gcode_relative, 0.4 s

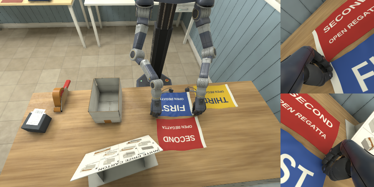R 676 -130 821, -1 0 -100, 100 1 -1, 0, tips 15 41 123, 21 55 125, 4 57 125, -13 54 122, -29 57 110. L 673 151 822, 0 0 -100, -100 0 0, 0, tips 14 -41 124, 21 -54 126, 4 -56 125, -13 -54 122, -29 -57 110. Base. Camera 1090 -307 1745, -54 6 -84, 5 100 3

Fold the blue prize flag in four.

T1 G91 G1 X-0.3 Y0.1 Z0.6 A0.0 B0.0 C0.0 S26.3
T1 M100 (thumb) -0.4 -6.7 0.7
T1 M100 (index) 0.1 7.0 0.0
T1 M100 (middle) -0.1 4.4 -0.1
T1 M100 (ring) 0.6 3.5 -1.2
T1 M100 (little) 1.3 5.5 -1.2
T2 G91 G1 X-0.7 Y0.0 Z0.5 A0.0 B0.0 C0.0 S26.9
T2 M100 (thumb) -0.4 6.2 -0.2
T2 M100 (index) 0.3 -7.0 -0.5
T2 M100 (middle) -0.1 -7.2 0.0
T2 M100 (ring) 0.1 -3.5 -0.8
T2 M100 (little) 0.7 -3.1 -0.6
